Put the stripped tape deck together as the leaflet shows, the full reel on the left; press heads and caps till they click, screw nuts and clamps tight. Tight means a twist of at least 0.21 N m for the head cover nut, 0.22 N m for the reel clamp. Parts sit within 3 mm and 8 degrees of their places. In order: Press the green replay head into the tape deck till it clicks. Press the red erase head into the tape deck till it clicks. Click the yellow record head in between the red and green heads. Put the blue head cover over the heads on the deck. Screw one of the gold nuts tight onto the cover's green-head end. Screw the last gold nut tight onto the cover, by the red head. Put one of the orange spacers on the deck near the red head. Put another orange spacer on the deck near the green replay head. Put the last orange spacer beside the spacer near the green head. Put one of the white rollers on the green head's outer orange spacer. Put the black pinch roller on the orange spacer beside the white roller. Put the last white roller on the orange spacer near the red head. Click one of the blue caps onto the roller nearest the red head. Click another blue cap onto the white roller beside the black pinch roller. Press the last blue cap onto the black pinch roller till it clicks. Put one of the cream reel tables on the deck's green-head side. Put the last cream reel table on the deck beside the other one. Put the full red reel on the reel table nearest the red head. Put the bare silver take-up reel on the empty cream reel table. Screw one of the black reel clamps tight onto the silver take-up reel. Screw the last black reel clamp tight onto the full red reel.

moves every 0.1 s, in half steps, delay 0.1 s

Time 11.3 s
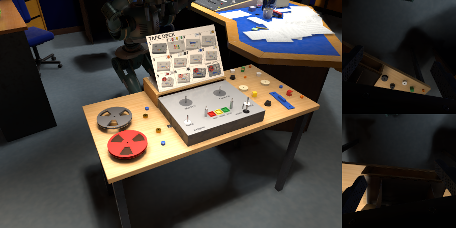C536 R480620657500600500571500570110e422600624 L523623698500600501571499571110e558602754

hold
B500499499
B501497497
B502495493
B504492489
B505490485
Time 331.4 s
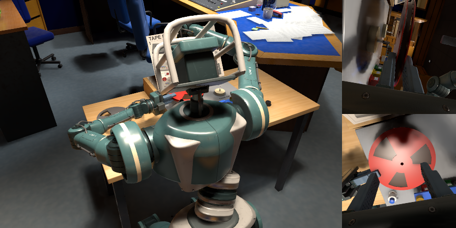C536 R518652545500600501591500542068e582618512 L507680529583500556500400500013e417668440

L498514499
L498516499
L501514498
L501514498
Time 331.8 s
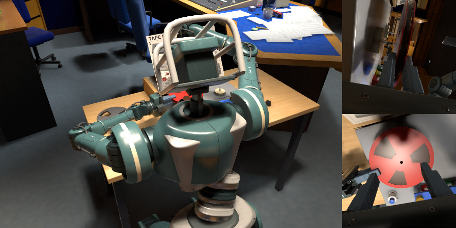C536 R518652545500600501591500542068e582618512 L507683529583500556500400501013e417670440

L500512500
L500508500
hold
hold
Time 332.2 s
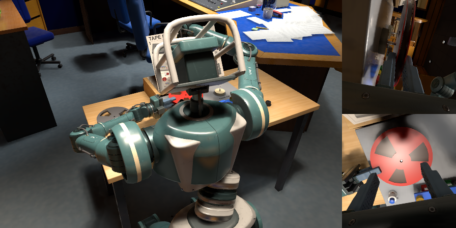C536 R518652545500600501591500542068e582618512 L507686529583500556500400500013e418671439

hold
L500502500
L500506500
L500510500
L502510501
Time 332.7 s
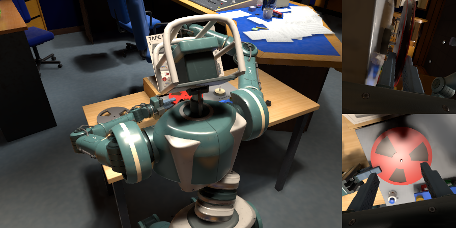C536 R518652545500600501591500542068e582618512 L507687529583500556500400500013e418672439

L503506499
L501504498
hold
hold
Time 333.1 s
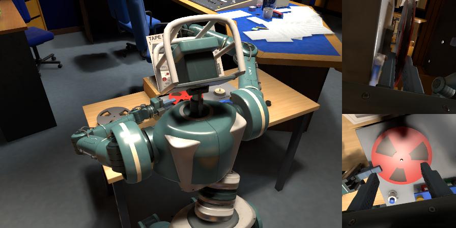C536 R518652545500600501591500542068e582618512 L507688529583499556499400500013e419674439

L500502496
L501502494
L502502496
L504496500
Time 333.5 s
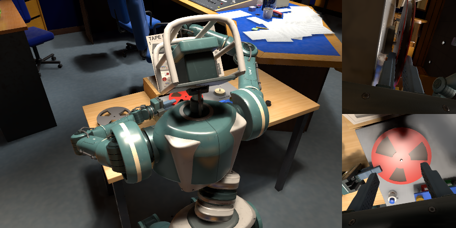C536 R518652545500600501591500542068e582618512 L507688529583500556500400501013e418673439

L504496502
L503496503
L500496504
L498496504
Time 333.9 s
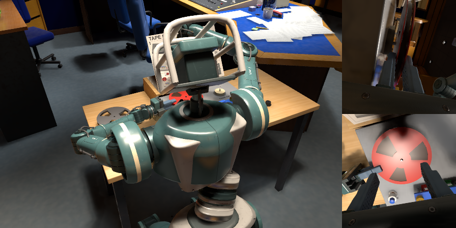C536 R518652545500600501591500542068e582618512 L507688529583500556500400501013e419673439

L497496503
L496498500
L496498498
L499498497
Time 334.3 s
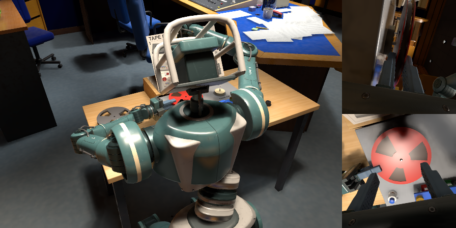C536 R518652545500600501591500542068e582618512 L507688529583500555500400501013e418673439

L500498496
L502498496
L501498498
L502498501
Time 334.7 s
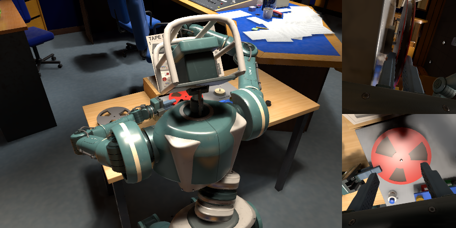C536 R518652545500600501591500542068e582618512 L507688529583500556500400501013e418673439

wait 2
L500498500
hold
L500500500
L500506500
L500512500
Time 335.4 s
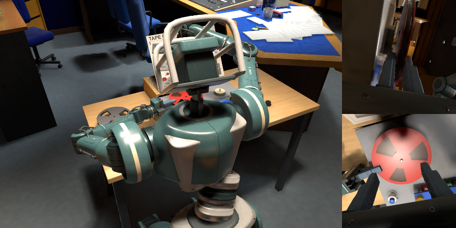C536 R518652545500600501591500542068e582618512 L507689529583500556500400500013e419673439

L500510500
hold
hold
L500498500500500500515
